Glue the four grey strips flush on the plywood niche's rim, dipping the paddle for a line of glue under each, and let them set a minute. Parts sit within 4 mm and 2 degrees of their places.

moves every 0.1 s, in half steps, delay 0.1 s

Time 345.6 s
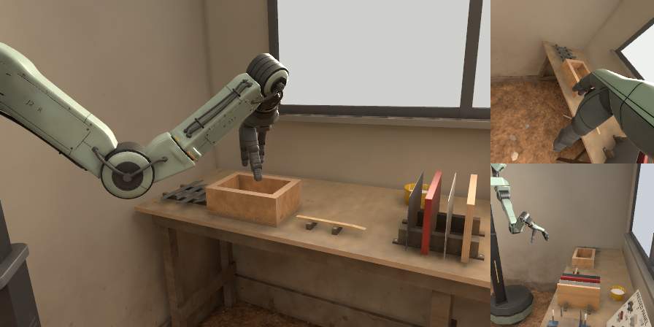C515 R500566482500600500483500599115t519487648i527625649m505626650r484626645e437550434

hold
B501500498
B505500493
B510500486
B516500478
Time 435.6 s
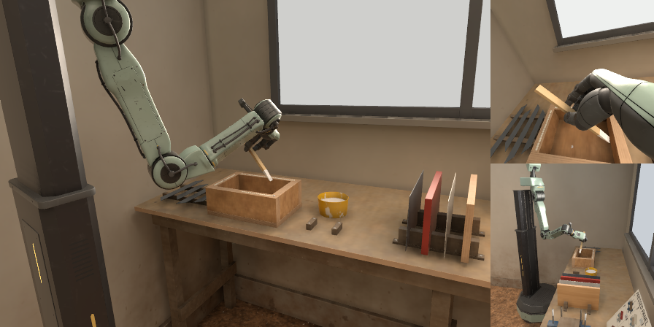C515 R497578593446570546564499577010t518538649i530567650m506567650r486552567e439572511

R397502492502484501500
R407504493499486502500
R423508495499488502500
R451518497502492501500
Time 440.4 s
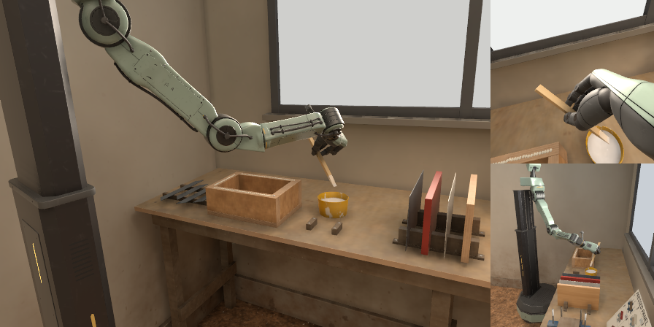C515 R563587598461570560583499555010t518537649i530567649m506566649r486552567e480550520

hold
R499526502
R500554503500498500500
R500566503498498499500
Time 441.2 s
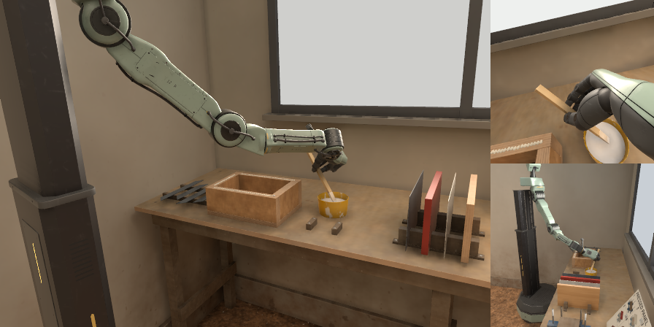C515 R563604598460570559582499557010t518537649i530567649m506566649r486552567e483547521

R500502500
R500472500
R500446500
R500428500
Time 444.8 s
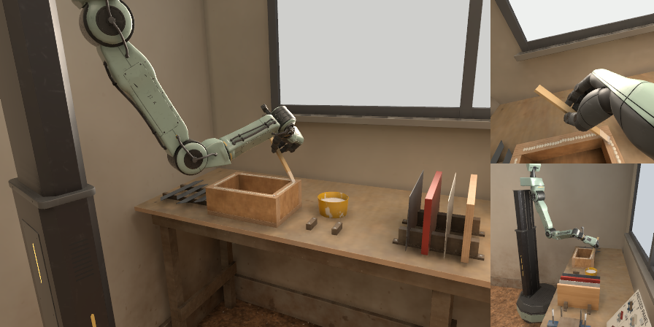C515 R527586616460570559582499557010t518537648i530566649m508566649r486552567e453566522

R504456495500500497500
R509464479493496492500t502529490m498487494
R514486466489492489500
R521506451482488484500
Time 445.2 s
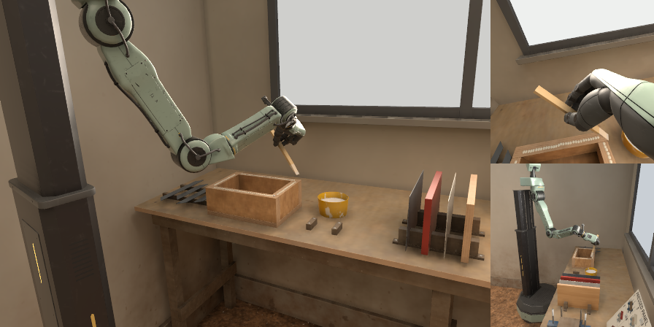C515 R529579614462574556581498558010t518538648i530566649m509567650r486552567e455565523

R527516437479486478500
R529520428477484477500
R528524425477484477500i498489496m499485493
R531526425477484477500
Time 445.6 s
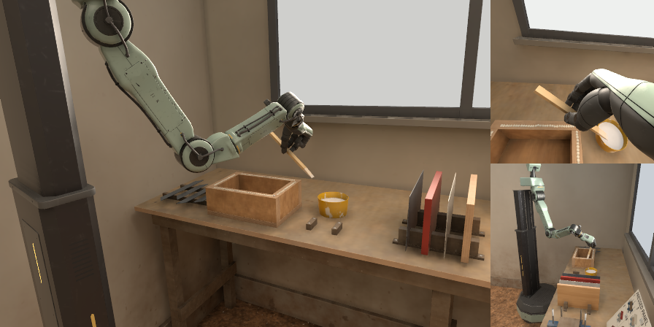C515 R535584599470587539574495567010t518538648i530566649m508567650r486552567e458564520

R532528424477484477500
R534528422477486477500
R536532419476486476500
R536532416476484476500t504528490m497486492
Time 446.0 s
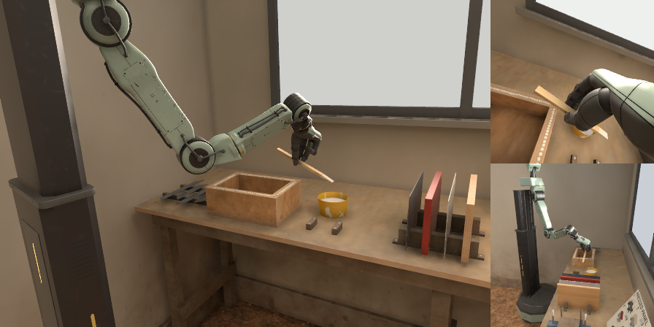C515 R543591580483596521565495576010t518538648i530566649m510567650r486552567e459564517

R537532414477484477500
R538534416479486478500
R538538420480488480500
R531550435482490484500
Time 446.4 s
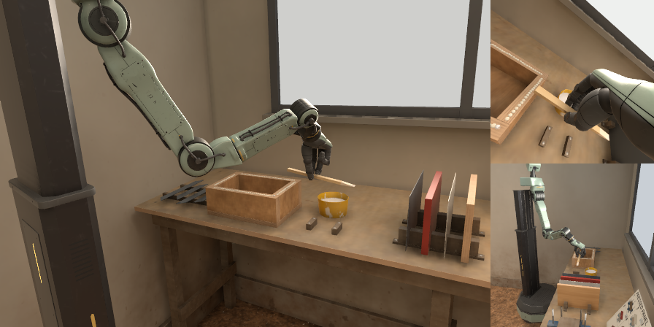C515 R553599561499600503555498584010t518538648i530567649m510567649r486552567e460564512

R522566453487492487500
R511582476493496492500
R503594492
R500586500
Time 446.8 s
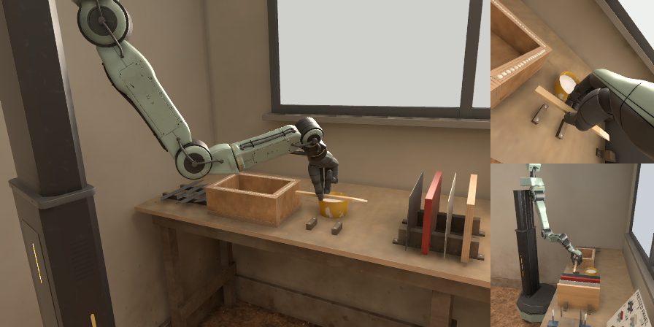C515 R557615551507600496550500586010t518538648i530567649m510567649r486552567e459565509

R499564502
R499534502t505528490m497485492
R499510502
hold
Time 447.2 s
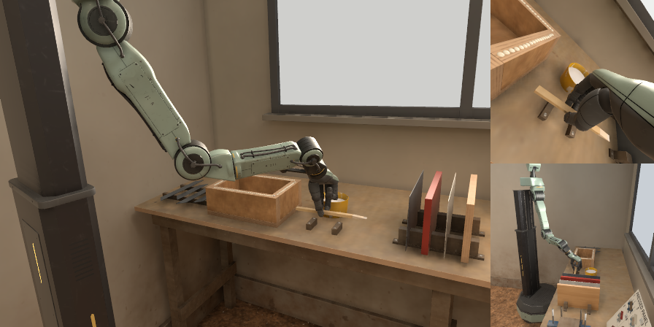C515 R557627551507600496550500586010t518538648i530567650m508567649r486552567e458566509

R500500500
R500502500
R500514500502500501500
R498528499503498502500
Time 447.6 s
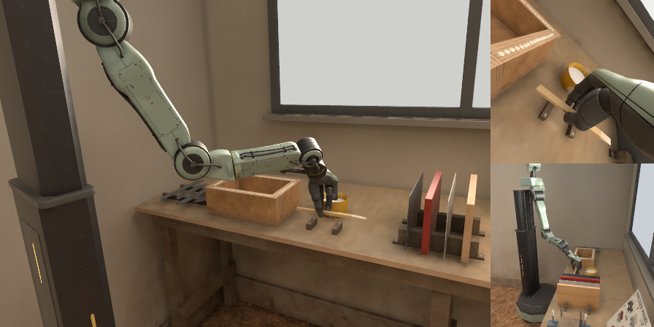C515 R557627552507600496551500586010t519538649i530567650m507567649r486552567e458566509

R500530497503498502500
R501524498
R500518500
R499512502t503523492i498490496m500488493
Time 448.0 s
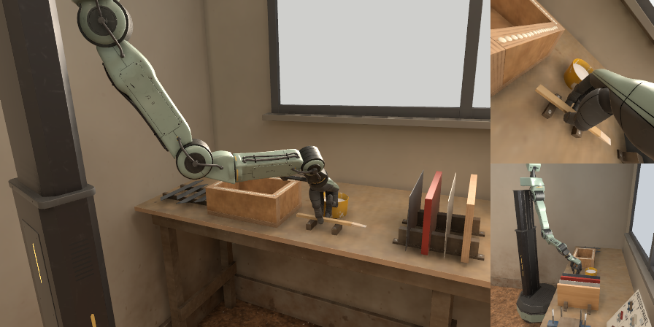C515 R557633551505600497550499587010t519538649i530567650m507567649r486552567e459565509

R497508500t501509498i499496499m500495498
R500506500t500499500i500501500m500501500
R500504500
Ri500501500m500501500
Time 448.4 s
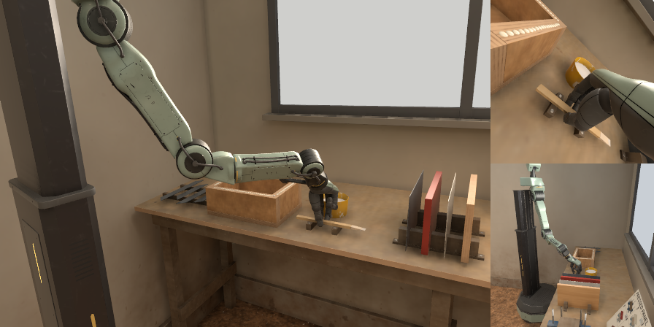C515 R557635551505600498550499587013t519536649i530568650m507567649r486552567e459565509

Rt500500499i500501500m500501500
Rt500498500i500503500m500503500
Rt500495500i500509500m500509500r500499503
Rt500492500i501512500m500512500r500497507
